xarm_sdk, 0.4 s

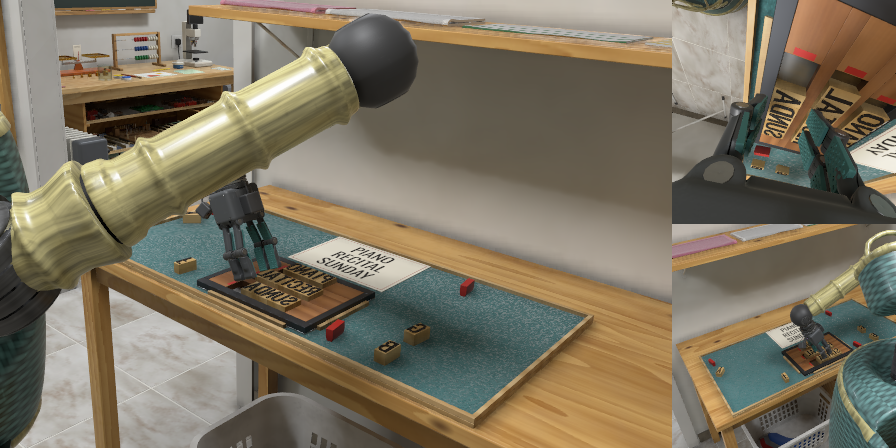R 566 -96 77, 5 -42 -91, 99 12 0, 52. Camera -206 -1054 601, 67 66 -34, 71 -70 4
arm.set_servo_cartesian([566.2, -96.4, 77.3, -179.8, 24.9, 96.9])
arm.set_gripper_position(396)

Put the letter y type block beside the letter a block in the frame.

arm.set_servo_cartesian([591.1, -20.0, 87.2, -179.3, 20.3, 121.9])
arm.set_gripper_position(395)
